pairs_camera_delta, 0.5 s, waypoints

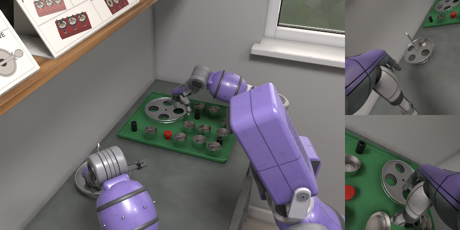R 39 -25 1560, 9 78 61, -67 -41 62, 42, tips 15 8 125, 15 86 125, 6 44 74, -10 40 66. L -180 212 976, 0 82 57, 51 49 -71, 66, tips 15 9 124, 15 -101 125, 6 -44 74, -10 -40 66. Base. Camera 952, 0 -82 -57

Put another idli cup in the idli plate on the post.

R: position x=+86 y=-47 z=+89 rotation rx=+1.3 ry=+9.9 rz=+5.1 grip=+1 thumb thumb_x=+0 thumb_y=-1 thumb_z=+0 index index_x=+0 index_y=+0 index_z=+0 middle middle_x=+0 middle_y=+0 middle_z=-1 ring ring_x=+0 ring_y=+0 ring_z=+0 | L: position x=+0 y=+0 z=+0 grip=+1 thumb thumb_x=+0 thumb_y=-1 thumb_z=+0 index index_x=+0 index_y=-2 index_z=+0 middle middle_x=+0 middle_y=+0 middle_z=+0 ring ring_x=+0 ring_y=+0 ring_z=+0 | base forward=+0 left=+0 turn_left=+0.0
